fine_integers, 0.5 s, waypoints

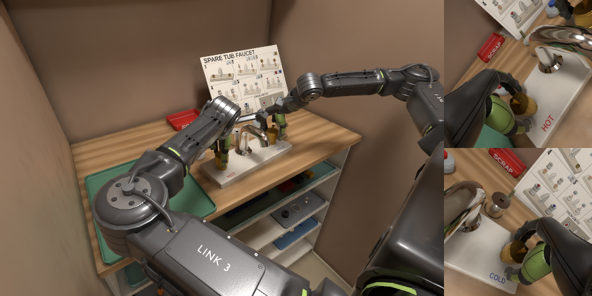R 514 -270 66, -1 -1 -100, 99 -13 -1, 54, tips 15 12 124, 24 81 125, 6 81 125, -10 40 63, -22 39 58. L 538 -39 70, -1 1 -100, -86 51 1, 54, tips 15 -12 124, 24 -81 125, 6 -81 125, -10 -40 63, -21 -39 58. Base. Camera 111 354 505, 60 -56 -57, -69 -72 -1
51357,-27014,6607,-23589,-20725,279,5422,1503,1195,12422,2361,8102,12514,630,8131,12494,-1000,4001,6278,-2155,3886,5807,53770,-3945,7031,15484,-27284,-217,5428,1516,-1208,12445,2364,-8149,12531,613,-8122,12541,-967,-4012,6263,-2103,-3938,5841,0,0,0

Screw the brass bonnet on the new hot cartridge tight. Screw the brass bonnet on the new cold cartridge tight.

51332,-27038,6561,-12843,-28625,134,5420,1491,1170,12420,2357,8099,12516,626,8189,12497,-1001,4001,6599,-2156,3887,5993,53715,-3977,7120,25572,-18352,-86,5464,1503,-1222,12446,2338,-8194,12578,611,-8122,12544,-965,-4015,6579,-2066,-3952,5918,-8,14,3
